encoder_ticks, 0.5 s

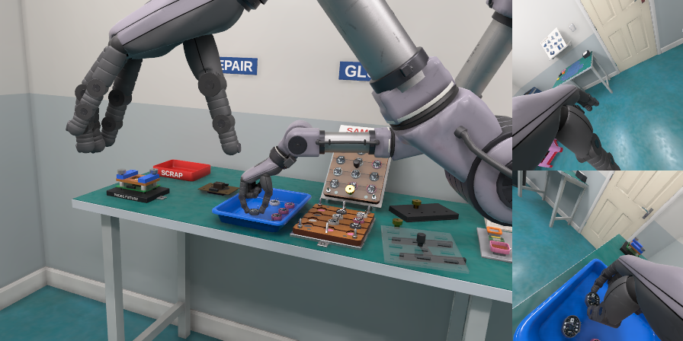R joints 11 19 75 16 -49 4, 538 -430 41, 1 0 -100, 99 -14 0, 11, tips 13 28 124, 22 64 126, 5 44 70, -11 40 62, -27 38 56. L joints 34 -2 107 -2 -103 -1, 580 258 348, 0 0 -100, -100 0 0, 96, tips 15 12 123, 26 -105 124, 5 -106 125, -16 -106 122, -40 -102 103. Torso joints 552. Base. Camera 475 636 421, 6 -97 -25, -100 -7 4
2172,2261,2900,2230,1486,2095,11,13,28,124,22,64,126,5,44,70,-11,40,62,-27,38,56,2429,2021,3264,2021,872,2040,96,15,12,123,26,-105,124,5,-106,125,-16,-106,122,-40,-102,103,552,0,0,2048

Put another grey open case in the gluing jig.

1971,2226,3180,2010,1367,2422,0,16,40,121,21,52,122,5,44,65,-11,41,58,-27,38,53,2430,2020,3262,2020,873,2040,96,15,12,123,26,-105,124,5,-106,125,-16,-106,122,-40,-102,103,552,0,0,2048
